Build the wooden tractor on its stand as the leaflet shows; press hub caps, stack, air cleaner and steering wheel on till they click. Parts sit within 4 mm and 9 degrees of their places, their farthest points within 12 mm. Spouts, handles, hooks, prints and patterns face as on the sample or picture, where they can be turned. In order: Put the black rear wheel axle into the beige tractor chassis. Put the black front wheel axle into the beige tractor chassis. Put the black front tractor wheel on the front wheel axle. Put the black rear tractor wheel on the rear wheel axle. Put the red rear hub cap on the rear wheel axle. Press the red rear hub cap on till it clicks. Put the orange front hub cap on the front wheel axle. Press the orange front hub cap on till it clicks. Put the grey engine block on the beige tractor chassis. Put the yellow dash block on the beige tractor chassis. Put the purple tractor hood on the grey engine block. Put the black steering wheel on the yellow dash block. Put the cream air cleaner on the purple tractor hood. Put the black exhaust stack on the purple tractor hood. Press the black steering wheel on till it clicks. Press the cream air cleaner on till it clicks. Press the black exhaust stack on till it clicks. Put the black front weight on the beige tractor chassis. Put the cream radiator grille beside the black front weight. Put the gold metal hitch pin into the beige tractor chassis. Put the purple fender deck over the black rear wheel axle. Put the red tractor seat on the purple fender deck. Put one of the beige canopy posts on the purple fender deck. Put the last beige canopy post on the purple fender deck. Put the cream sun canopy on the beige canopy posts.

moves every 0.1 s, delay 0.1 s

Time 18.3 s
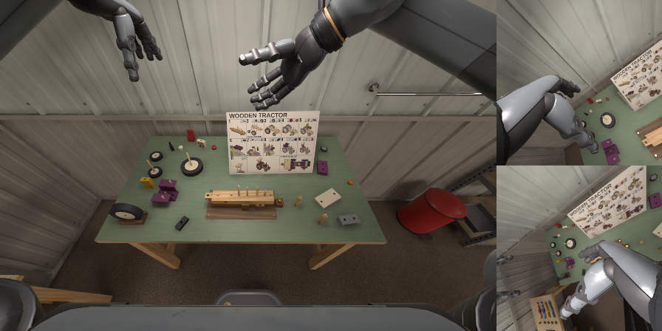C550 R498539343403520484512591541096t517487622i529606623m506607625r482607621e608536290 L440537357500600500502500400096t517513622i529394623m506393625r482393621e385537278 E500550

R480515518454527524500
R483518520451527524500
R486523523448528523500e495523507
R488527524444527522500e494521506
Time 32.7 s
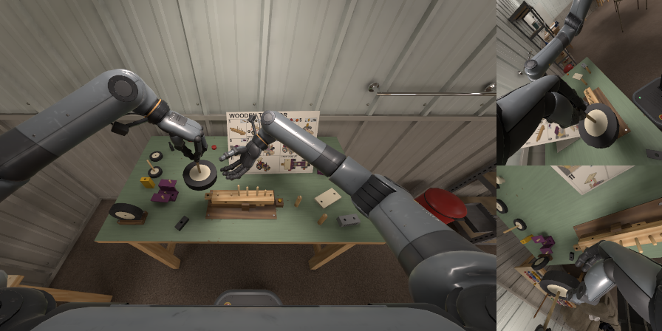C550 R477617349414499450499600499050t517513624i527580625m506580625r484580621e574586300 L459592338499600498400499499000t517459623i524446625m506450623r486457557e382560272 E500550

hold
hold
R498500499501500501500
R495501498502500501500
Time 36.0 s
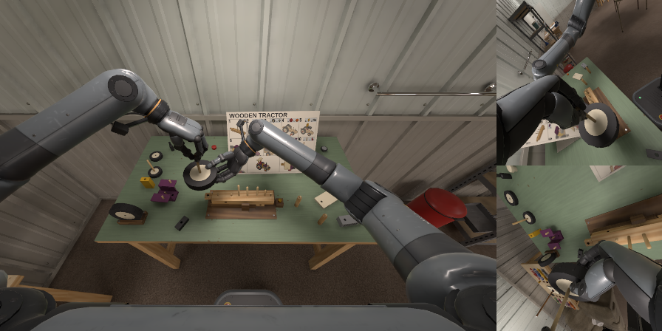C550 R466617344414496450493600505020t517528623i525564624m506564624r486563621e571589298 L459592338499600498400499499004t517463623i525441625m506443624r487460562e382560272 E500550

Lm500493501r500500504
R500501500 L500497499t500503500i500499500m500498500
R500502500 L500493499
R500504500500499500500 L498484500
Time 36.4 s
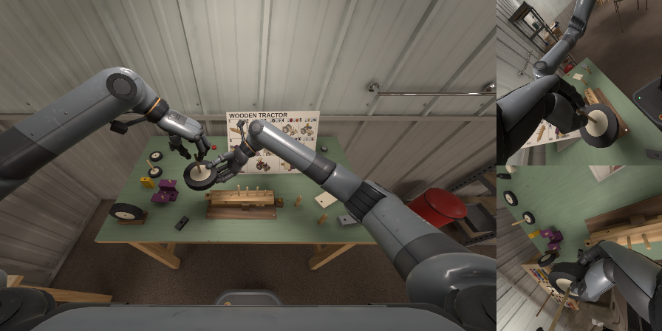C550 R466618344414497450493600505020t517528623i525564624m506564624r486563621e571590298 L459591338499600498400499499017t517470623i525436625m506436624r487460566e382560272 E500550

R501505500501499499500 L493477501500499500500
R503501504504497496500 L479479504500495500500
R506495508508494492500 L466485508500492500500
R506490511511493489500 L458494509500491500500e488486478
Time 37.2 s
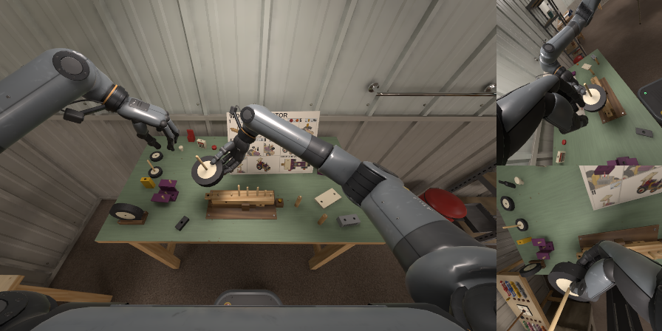C550 R471616350424526440511595528020t517528623i525564624m506564624r486563621e568580304 L435586342500600499402500481017t517470623i525436625m506437624r487459566e377553263 E500550

R508489513514492490500 L474538506500494500500
R506491514514491491500 L476543505501495500500
R504494514513491491500 L478546505501495500500e499509494
R501496515513492490500e488481509 L478547505501495501500
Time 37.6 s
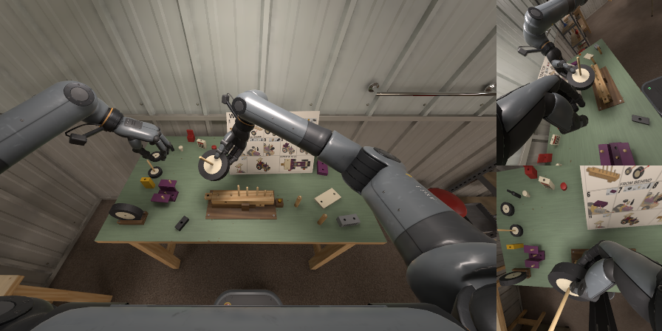C550 R474612357439551439519584551020t517528623i525564624m506564624r486563621e565570309 L423605345501600500404501472017t517470623i525436625m506437624r487459566e375557257 E500550

R500498515512492489500 L478545505500495501500
R498501516512491489500 L481541504500496500500
R497503516512491489500 L484534503501497500500
R497504516512491489500 L488524502501497501500
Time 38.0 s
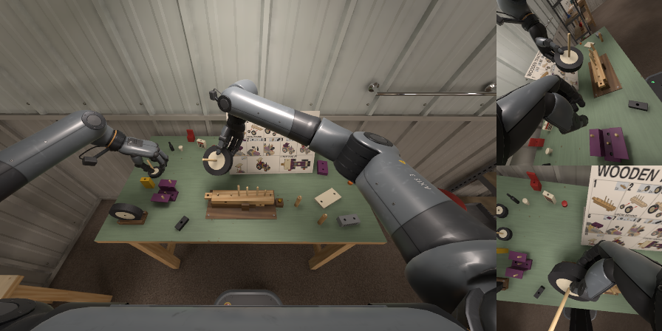C550 R474613363455568443524571566020t517528623i525564624m506564624r486563621e559565311 L415621347501600499406500467017t517470623i525436625m506437624r487459566e376561256 E500550

R497504516513491489500 L494514501
R496504515513491490500 L498506500
R497504515513491490500 L500501500500500500500
R497506515514491490500
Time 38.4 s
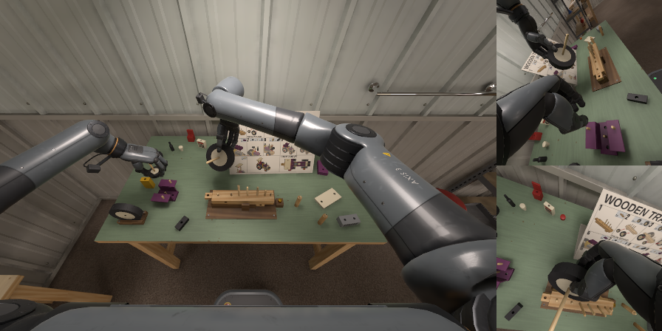C550 R473616371476585454523551583020t517528623i525564624m506564624r486563621e549560312 L412627347500600500406500465017t517470623i525436625m506437624r487459566e376564256 E500550

R497509514514491490500
R497515510513491490500
R497520507512491490500
R497527502512490490500
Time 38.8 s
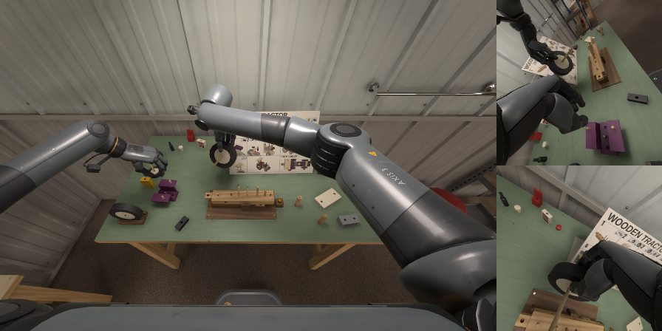C550 R472623377496595469517531594020t517528623i525564624m506564624r486563621e543560311 L413627347500600500406500465017t517470623i525436625m506437624r487459566e376564256 E500550

R498533500512491489500
R498539497512491489500e490513495
R498542496511490489500e489514493
R499539495510491490500
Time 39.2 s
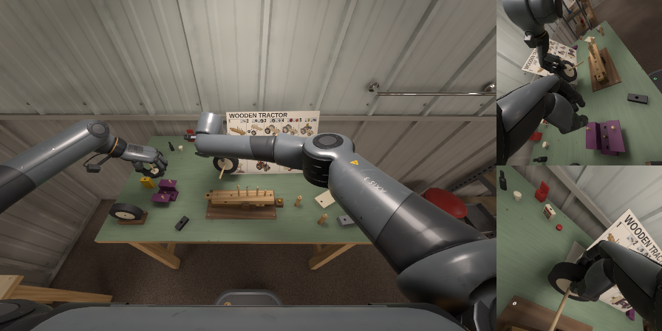C550 R472639377515598487506512599020t517528623i525564624m506564624r486563621e538566309 L413627347500600500406500465017t517470623i525436625m506437624r487459566e376564256 E500550

R499533495509493491500
R499523497507495494500
R500513498505497497500
R501506499502498499500
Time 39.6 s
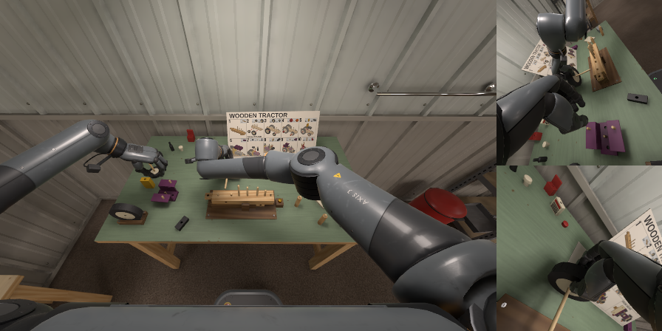C550 R472649376524597498499502600020t517528623i525564624m506564624r486563621e535571306 L413627347500600500406500465017t517470623i525436625m506437624r487459566e377564256 E500550

hold
R500499500
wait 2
R500499499
R500500498
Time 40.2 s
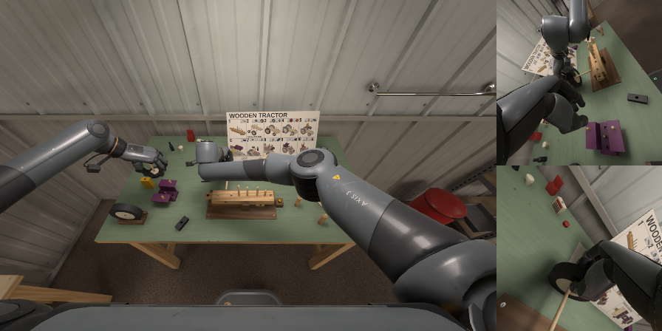C550 R472650376525597499497501600020t517528623i525564624m506564624r486563621e535572306 L413627347500600500406500465017t517470623i525436625m506437624r487459566e376564256 E500550

R501500497500499500500
R501500496
R501500494499499500500
R500500493
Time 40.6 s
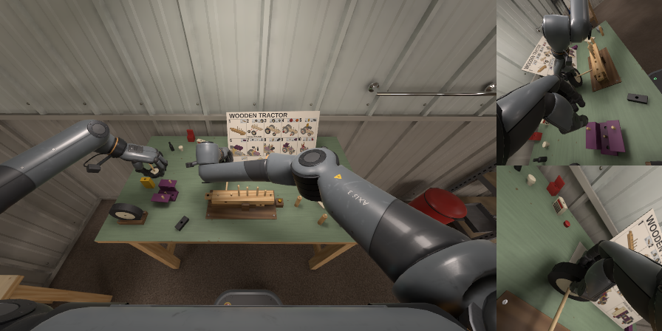C550 R472650375524597500497501600020t517528623i525564624m506564624r486563621e536572306 L413627347500600500406500465017t517470623i525436625m506437624r487459566e376564256 E500550

R500499494
R500499495
R500500496
hold
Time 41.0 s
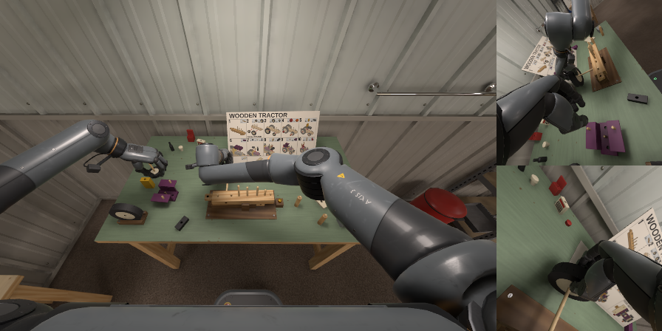C550 R472651372524597499496502600020t517528623i525564624m506564624r486563621e538572307 L413627347500600500406500465017t517470623i525436625m506437624r487459566e376564256 E500550

hold
hold
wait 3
R500499497
R500499493
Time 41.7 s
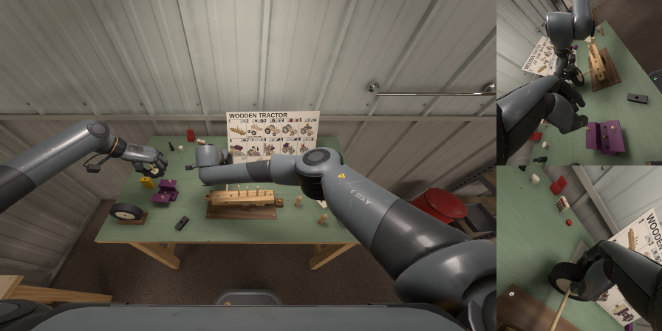C550 R472651372524597499496502600020t517528623i525564624m506564624r486563621e538572307 L413627347500600500406500465017t517470623i525436625m506437624r487459566e376564256 E500550

R500499488t503530489m500492498r500494498
R499499484500499500500e508496503
R499499482
R500498482t503529489i499483494
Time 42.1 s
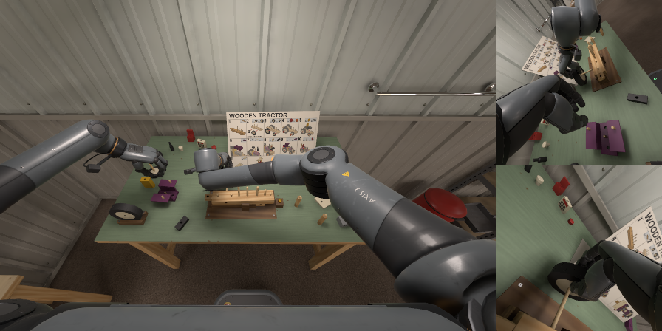C550 R472651365524597500495502600020t517527623i525564624m506564624r486563621e542571308 L413627347500600500406500465017t517470623i525436625m506437624r487459566e376564256 E500550

R500499481500499500500t503528490m500493498
R500499481i499484495r500495498
R500499480t503527491
R500499481
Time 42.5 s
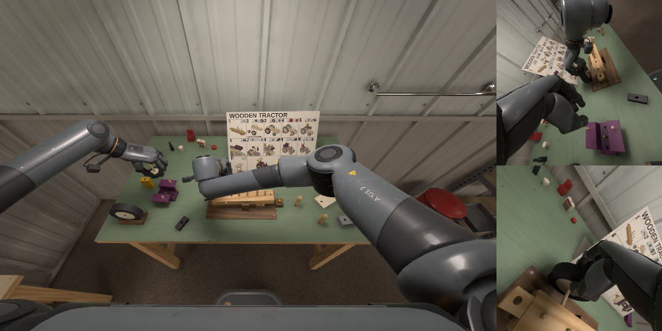C550 R472650358524597500494501600020t517527623i525564625m506564625r486563621e545571308 L413627347500600500406500465017t517470623i525436625m506437624r487459566e376564256 E500550

R500499483500500499500t503526491i499485495m500494498
R499499485t502525492i499486495r500496498e502498501
R499499489500499500500t502524492i499487495m500495498e503498501
R499499494t502523492e501498501
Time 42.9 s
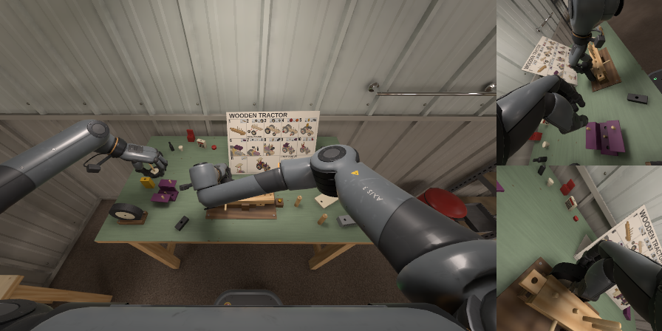C550 R472650351525597500493501600020t517527623i525564625m506564625r486563620e547572309 L413627347500600500406500465017t517470623i525436625m506437624r487459566e376564256 E500550

R500499497r500497499
Rt503525491i499486495m500494498
Rt503527491i499484495m500493498
Rt503528490
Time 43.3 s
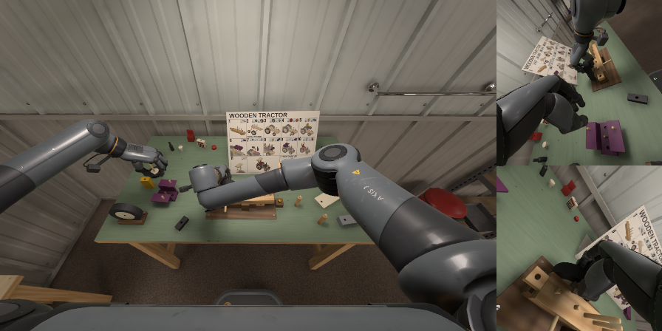C550 R472650350524597501493501600020t517527623i525564624m506564624r486563620e547571309 L413627347500600500406500465017t517470623i525436625m506437624r487459566e376564256 E500550

Rr500496499
Rt503527490
hold
Rt503526491
R500500499t502520494i499488496m500495498r500497499 L499500500t500502500i500499500m500498500
R500500500t501507499i500496499m500498500r500499500 L496502503500498500500
Rt500499500i500501500m500501500r500501500 L492504509500494500500i500499500
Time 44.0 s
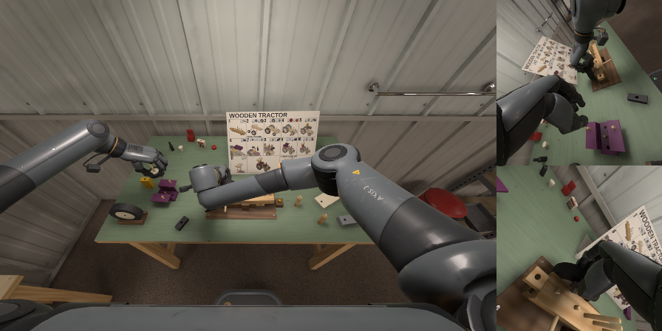C550 R472650350524597501493501600021t517526624i525564625m506564625r486564621e547571309 L412627348500600500407500464019t517471623i525436625m506435624r487459566e376565256 E500550

Rt500499500i500501500r500502500 L484507518500490500500i500499500
Rt500499500i500502500m500502500r500502500 L477510526500486500500
Rt500498500i500502500m500502500r500503500 L473513531499483500500
Rt500495500i501506500m500506500r499506500 L472514532499482500500
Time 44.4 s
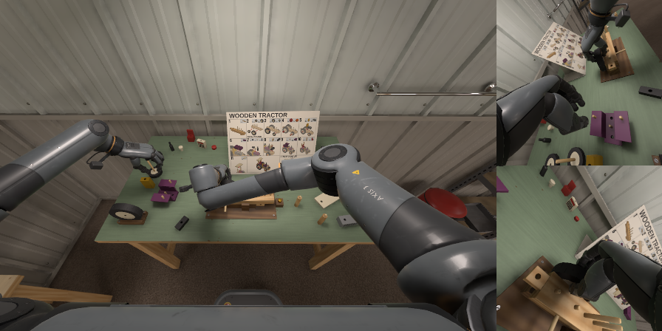C550 R472650351524597501493501600025t517525624i525567625m506566625r486566621e547571309 L404631356500600499414500450020t517472623i525435625m506435624r487459566e378567259 E500550

Rt500496500 L471514532500482500500
R500499501t500498500r500504500 L471514533500482500500
R500496500i500501500 L471514533500482501500
R500491500 L472513533500482501500
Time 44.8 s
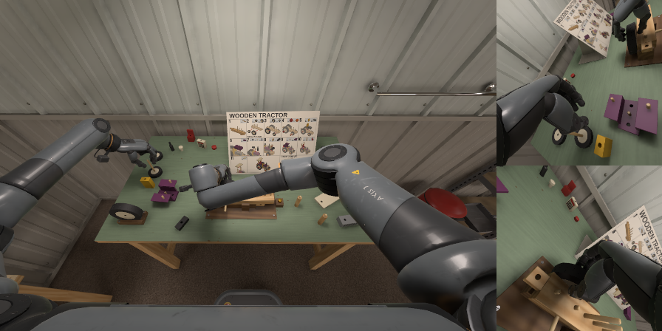C550 R472650351524597501493501600034t517521624i526572625m506572625r485572621e547571309 L392637370501600498430499429020t517472623i525435625m506435624r487459566e383572268 E500550

R501483500 L474512529500483501500
R502476499 L478510524500486500500
R505473498 L485507517501490500500
R510471499 L491504511501494501500
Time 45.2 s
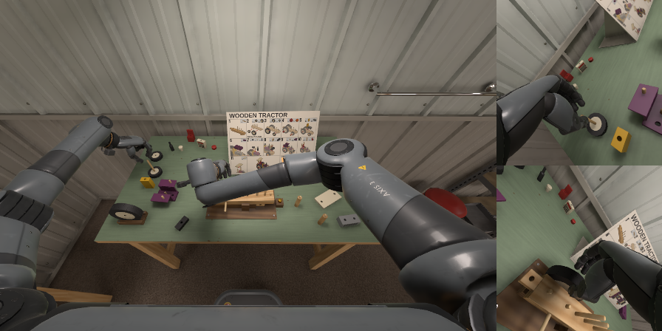C550 R473641350524597501493501600034t517521624i526572625m506572625r485572621e550567310 L381642381502600498449499414020t517472623i525435625m506435624r487459566e393575281 E500550

R522469499500499501500e529481505 L496501505
R534467499500499502500e543478503
R542466499500499503500e549479499
R544467499500499503500e551481494
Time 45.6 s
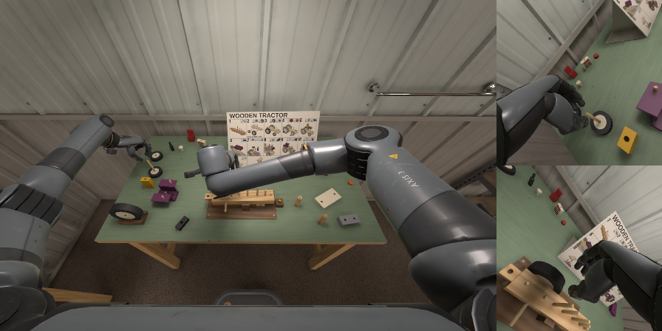C550 R486627350521598501491501600034t517521624i526572625m506572625r485572621e567559312 L380643383501600498450499413020t517472623i525435625m506435624r487459566e394575283 E500550

R545470499499499503500e549482490 L500499500
R545475499499499502500e550481485
R546482499499498502500
R548488499500498503500
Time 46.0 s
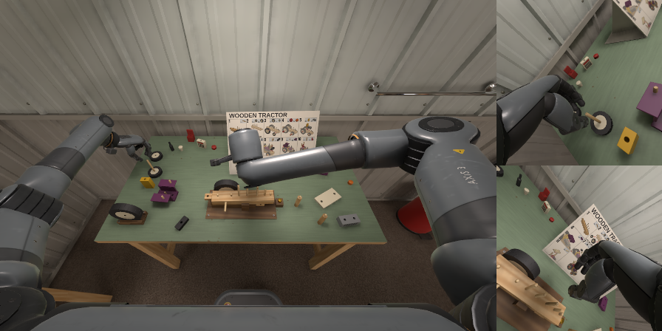C550 R505616350517599501489501599034t517521624i526572625m506572625r485572621e588552306 L380643383501600498450499413020t517472623i525435625m506435624r487459566e394575283 E500550

R551496498500499503500
R552502498499499503500e543490468
R553507499499499503500e541489463 Le499497500
R553509499500499503500e538490461
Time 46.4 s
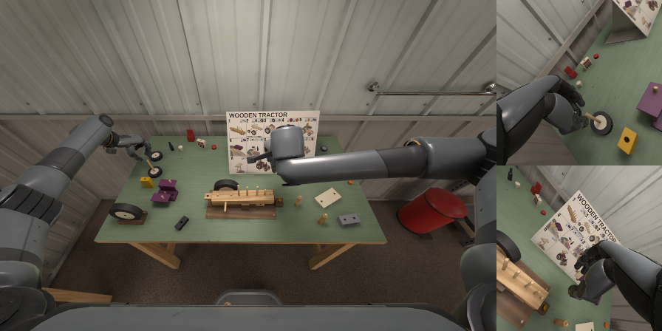C550 R523615350513599501487501599034t517521624i526572625m506572625r485572621e603548296 L380642383501600498450499413020t517472623i525435625m506435624r487459566e394574283 E500550

R554510499500498503500
R554511498499498503500
R554511498499499503500
R554511499500499503500
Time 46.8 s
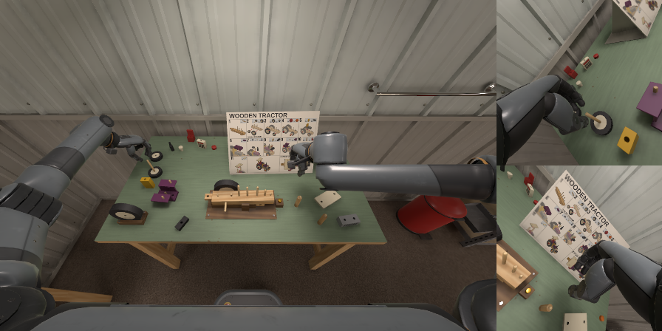C550 R549621349507600500485501599034t517521624i526572625m506572625r485572621e620543274 L380643383501600498450499413020t517472623i525435625m506435624r487459566e394574283 E500550

R554511499500498504500
R552510499500498504500
R547509499500499503500
R540508499499499502500
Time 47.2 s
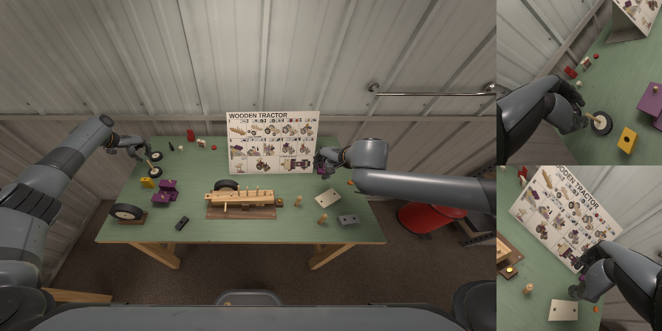C550 R571625349502600501482500598034t517521624i526572625m506572625r485572621e625538260 L380643383501600498450499413020t517472623i525435625m506435624r487459566e394574283 E500550

R528505499
R517503500500500501500
R507501500
R503500500
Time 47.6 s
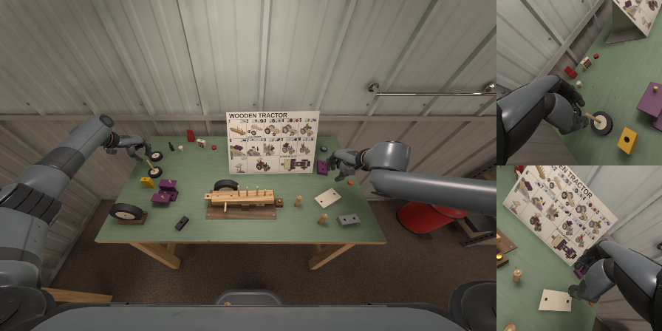C550 R579627349500600500482500598034t517521624i526572625m506572625r485572621e626537257 L380643383501600498450499413020t517472623i525435625m506435624r487459566e394574283 E500550

hold
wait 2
L500502500
L500504500
L501508500500499500500
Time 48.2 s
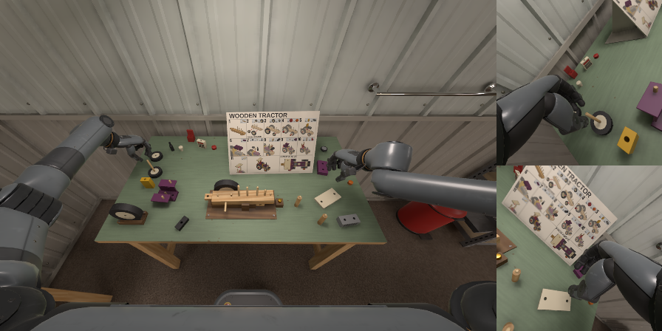C550 R580627349500600500482500598034t517521624i526572625m506572625r485572621e626537257 L380643383501600498450499413020t517472623i525435625m506435624r487459566e394574283 E500550

L501511500t500498500i500503500m500502500
L501515499499500500500i500502500m500501500
L501515500t501494499i500504499m500503499r500500498
L500512500t500501500i500501500m500500501r500500501
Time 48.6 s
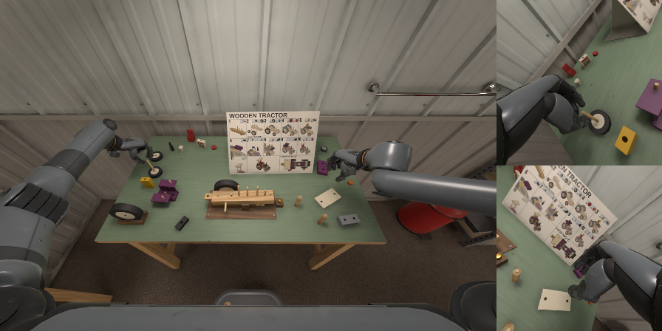C550 R580627349500600500482500598034t517521624i526572625m506572625r485572621e626537257 L380648383501600498451499413017t517470623i525437625m506436624r487459566e396576285 E500550

L500508500t500497500i500503500m500502500r500501500
Lt500501500i500499500r500500501
L500501500t500498499i500501499
Lt500501500i500499500
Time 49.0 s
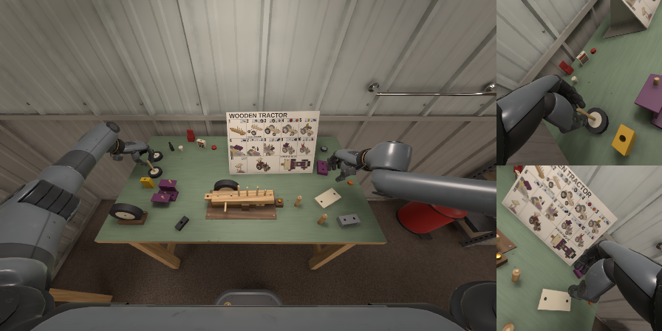C550 R580627349500600500482500598034t517521624i526572625m506572625r485572621e626537256 L380652383501600497451498413013t517468623i525439625m506438624r487460566e399577287 E500550

Lt500498501i500503501m500504501
Lm500504500
Lt500496501i499506500m500505500
Lt500495500i499507500m500506500
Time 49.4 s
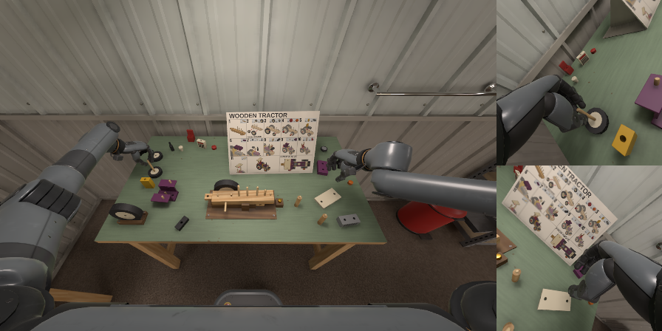C550 R580627349500600500482500598034t517521624i526572625m506572625r485572621e626537257 L380652383501600497451498413010t517467624i525440625m506441625r487460567e399577287 E500550

Lt500494500i499507500
Lt500494500m500505500
Lt500497499i500503498m500501499
Lt501493497i500504498m500503498r500500498
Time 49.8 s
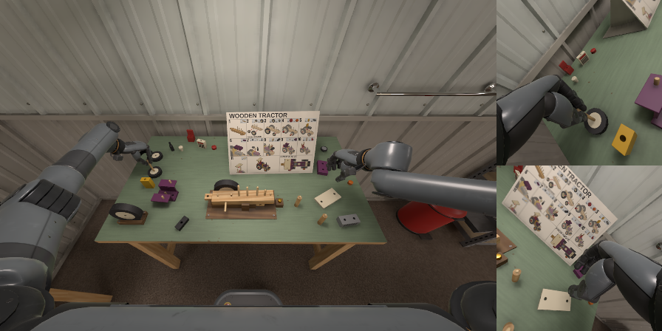C550 R580627349500600500482500598034t517521624i526572625m506572625r485572621e626537257 L380651383501600497451498413000t517462624i524447626m506446625r487460567e399577287 E500550

Lt501490496i500505498m500504497r500500497
Lr500500497
Lt501491497i499506498m500505498r500500497
Lt501491497r500500497
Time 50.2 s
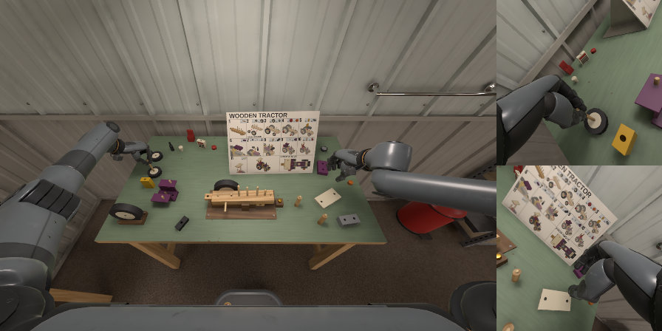C550 R580627349500600500482500598034t517521624i526572625m506572625r485572621e626537257 L380652383501600497451498413000t517461623i524448625m506447624r487460564e399577287 E500550

Lr500500497
Ri500501500 Lr500500497
Rt499492502i501510502m500506501r500495498
Rt499480501i502522501m500517501r501482487 Lr500499497
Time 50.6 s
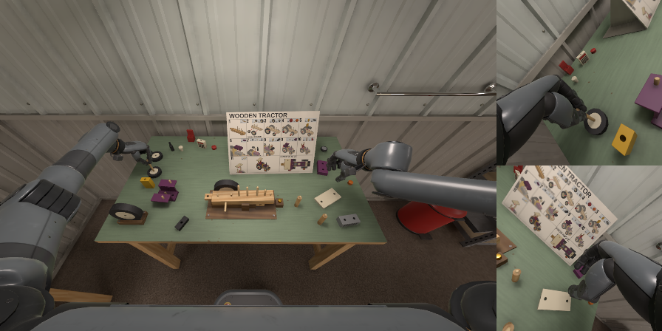C550 R580627349500600500482500598035t517521624i526572625m506572625r485572621e626537257 L380652383501600497451498413000t517461623i524448625m506447624r487459560e399577287 E500550

Rt500472498i502525499m500527500r502471468
Rt501475497i502522497m500527499r501475455
Rm500518498r500489463 Lr500499499
Rr500500483
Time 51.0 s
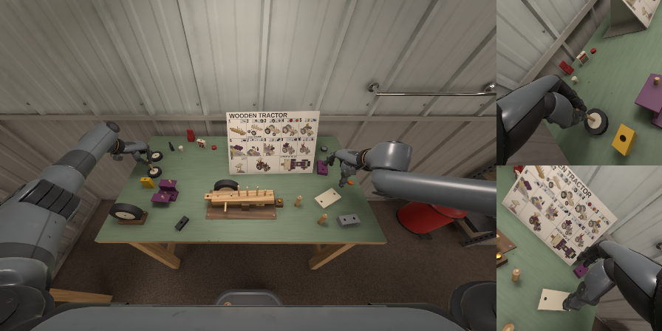C550 R580627349500600500482500598089t517494623i528600625m506599626r487542587e626537257 L380652383501600497451498413000t517461623i524449625m506447624r487459557e399577287 E500550

Rr500500494
Ri500501500r500500497
Lt501493498m500504499r500499500
Li500503499m500503498
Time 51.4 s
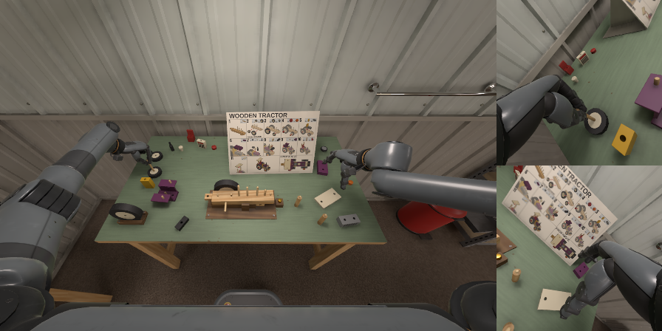C550 R580627349500600500482500598096t517487622i529606623m506607624r487540568e626537257 L380652383501600497451498413000t517460623i524450624m506447624r486458557e399577287 E500550

hold
hold
hold
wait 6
R495500501498501500500t500512502i499494501m500494500 L500498500
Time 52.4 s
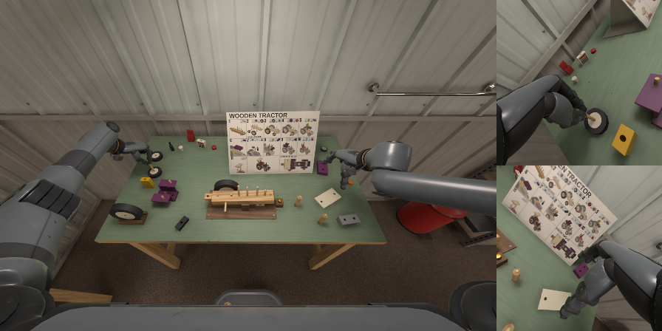C550 R580627349500600500482500598096t517487622i529605624m506607624r487541567e626537257 L380652383501600497451498413000t517460623i524449625m506446624r486457557e399577287 E500550

R488499501495503500500t500517502i499489501m500488500 L500495500
R477498502491506499500t500516501i499490500m500487500e494501522 L501490499
R469497503487508498500t500511500i499493499m500488500 L503486498500501500500
R464496503485509498500t500511500i499492499m500488500 L508479495500504500500
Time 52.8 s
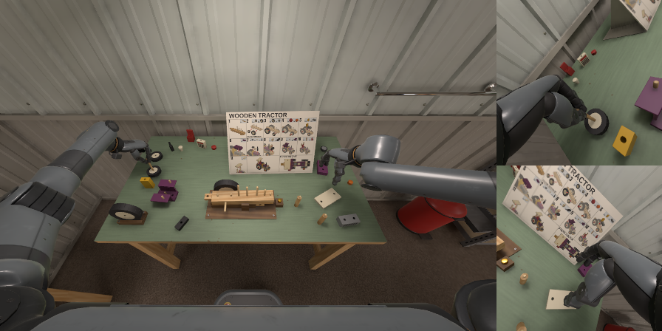C550 R573626349500600490488510599072t517504624i528592625m506594624r487541567e624537261 L380648383501600498451498413000t517460623i524449625m506446624r486457557e397576285 E500550

R462497502484509499500i499490500m500488500 L516471490500507500500
R462497502484509500500t500506500i499489500m500488500 L525464485500509500500
R462496502484510501500i499490500m500495500 L530461481500511499500t501492497i500504498m500505498e477483476
R462496502484510501500t499502500i500495500m500495500 L532459480500512499500t501491497i500505498e481482480
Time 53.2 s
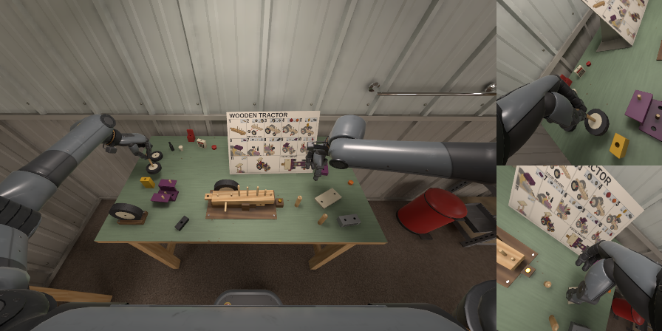C550 R557625349499594467502533594049t517514624i527580625m506579624r487541567e618540277 L389636378500600498442498419000t517460623i524450624m506446624r486457557e389573276 E500550

R462497503484509501500t499502500i500497500 L532459481500513499500e486484485
R463498503485509502500t500499500m500499500 L532460482500513499500e489484488
R463498503485510503500t501506499i500496499m500498499r500500499 L532460482499512499500
R463497502485510504500t500502500i500499500m500499500r500499500 L532459481499512499500
